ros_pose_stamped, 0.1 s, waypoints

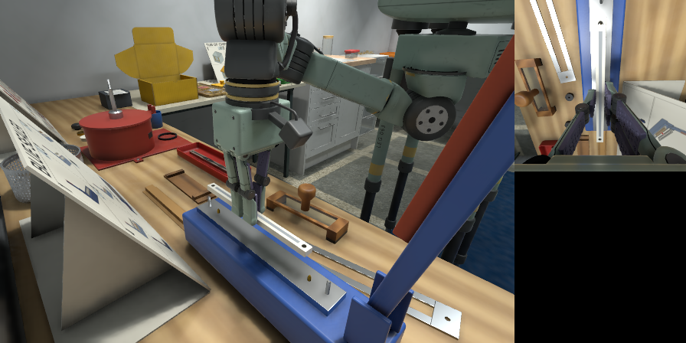R 769 2 935, 2 0 -100, 100 4 2, 13. Base. Camera 979 268 1161, -57 -69 -46, -77 64 0
pose: {position: {x: 0.7694, y: 0.0017, z: 0.9349}, orientation: {x: 0.692, y: 0.722, z: 0.005, w: 0.009}}
gripper: {position: 0.0135}
base: {forward: 0.0000, left: 0.0000, turn_left: 0.000}

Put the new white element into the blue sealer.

pose: {position: {x: 0.7713, y: 0.0148, z: 0.9130}, orientation: {x: 0.692, y: 0.722, z: 0.006, w: 0.009}}
gripper: {position: 0.0096}
base: {forward: -0.0001, left: 0.0004, turn_left: 0.000}
